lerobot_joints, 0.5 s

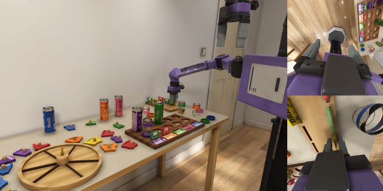R joints 80 112 81 94 -63 -84 69, 284 -652 46, 0 0 -100, -89 -46 0, 24. L joints 151 27 67 86 96 129 -172, 411 102 476, 0 0 -100, 0 -100 0, 94. Torso joints 679. Base. Camera 872 734 466, -24 -94 -25, -97 24 4
{"right_j1.pos": 79.9, "right_j2.pos": 111.5, "right_j3.pos": 80.5, "right_j4.pos": 94.2, "right_j5.pos": -63.0, "right_j6.pos": -84.0, "right_j7.pos": 69.0, "right_grip.pos": 25, "left_j1.pos": 151.3, "left_j2.pos": 26.8, "left_j3.pos": 67.1, "left_j4.pos": 86.5, "left_j5.pos": 95.7, "left_j6.pos": 129.3, "left_j7.pos": -172.0, "left_grip.pos": 100, "t1.pos": 678.5, "forward.pos": 0.0, "left.pos": 0.0, "turn_left.pos": 0.0}

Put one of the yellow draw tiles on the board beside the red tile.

{"right_j1.pos": 79.9, "right_j2.pos": 111.5, "right_j3.pos": 80.5, "right_j4.pos": 94.3, "right_j5.pos": -63.1, "right_j6.pos": -84.0, "right_j7.pos": 68.5, "right_grip.pos": 19, "left_j1.pos": 151.3, "left_j2.pos": 26.8, "left_j3.pos": 67.1, "left_j4.pos": 86.5, "left_j5.pos": 95.7, "left_j6.pos": 129.3, "left_j7.pos": -172.0, "left_grip.pos": 100, "t1.pos": 678.5, "forward.pos": 0.0, "left.pos": 0.0, "turn_left.pos": 0.0}
